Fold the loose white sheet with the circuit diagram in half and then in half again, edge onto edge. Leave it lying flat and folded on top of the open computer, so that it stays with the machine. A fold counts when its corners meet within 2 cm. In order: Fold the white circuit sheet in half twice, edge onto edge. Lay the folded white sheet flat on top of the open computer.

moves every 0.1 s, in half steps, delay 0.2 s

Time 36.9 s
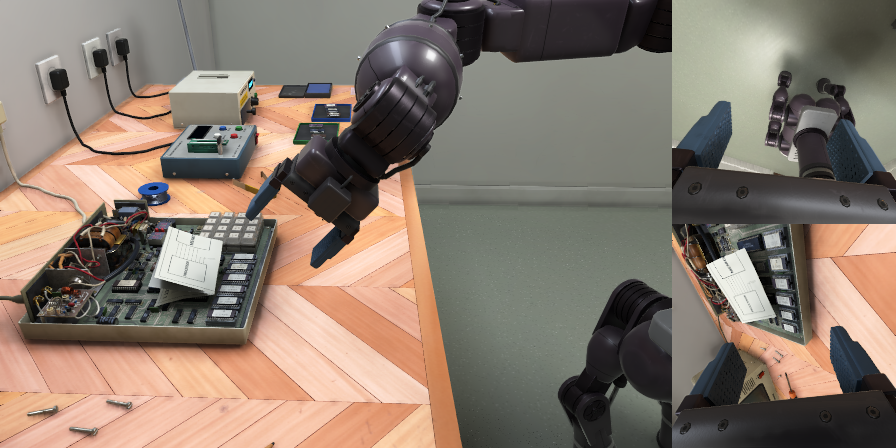C529 R490579390436577503577564496093e546537471 L600546354501600500471500596094e650521286

R504494499501500498500
R500500500
hold
hold
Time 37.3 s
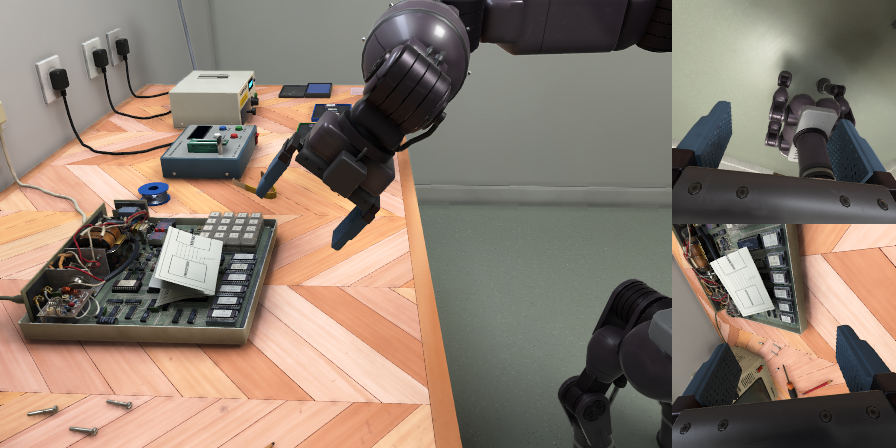C529 R493576390439579503579562495093e546536471 L600546354501600500471500596094e650521286

hold
R500496500 L500498500
R500494500
R500494500e488506505 L502496501e492510498
Re479516506 Le485520495
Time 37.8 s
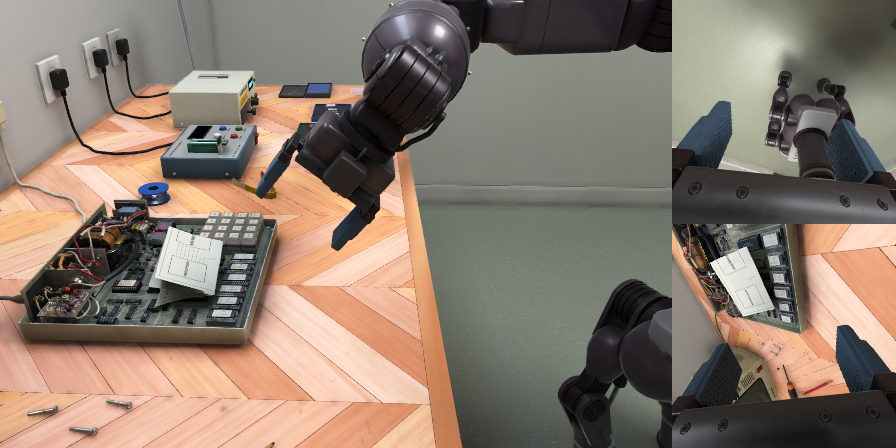C529 R493575389439579504579562495093e546535471 L600545354501600500471500596094e650521286

Re470526507 L500500500500500500500e477530495
R496494499e470524509 Le473534493
Re468526507 L503496499e468538494
R502492501e469528505 Le464542495
